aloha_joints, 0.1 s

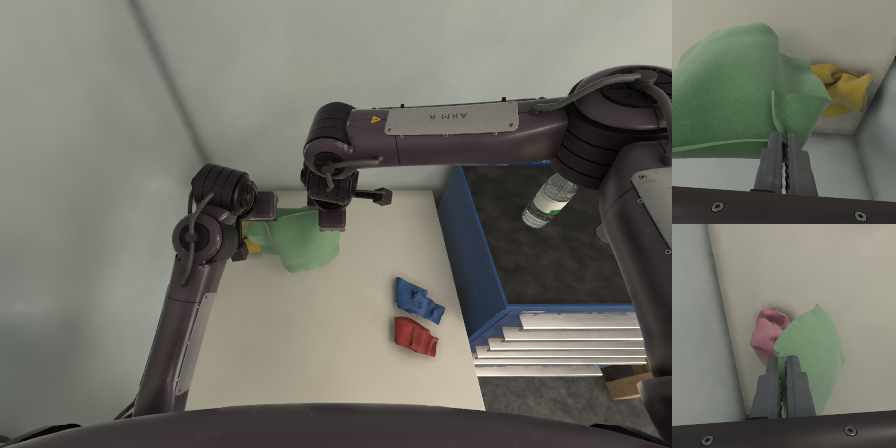R joints 93 11 -106 91 -70 -21 79, 537 7 1111, 41 0 -91, -91 1 -41, 4. L joints 5 4 -11 115 -4 -93 15, 526 164 1109, 44 0 -90, 1 100 0, 3. Torso joints 941. Base. Head 0 54. Camera 128 1 1642, 58 0 -82, 0 -100 0
[0.082, 0.070, -0.191, 2.004, -0.069, -1.624, 0.267, 0.03, 1.627, 0.197, -1.852, 1.580, -1.216, -0.360, 1.376, 0.04, 0.941, 0.000, 0.000, 0.000, 0.000, 0.949]

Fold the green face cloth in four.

[0.167, 0.037, -0.171, 1.856, -0.073, -1.608, 0.243, 0.00, 1.590, 0.171, -1.870, 1.438, -1.158, -0.321, 1.265, 0.05, 0.941, 0.000, 0.000, 0.000, 0.000, 0.949]
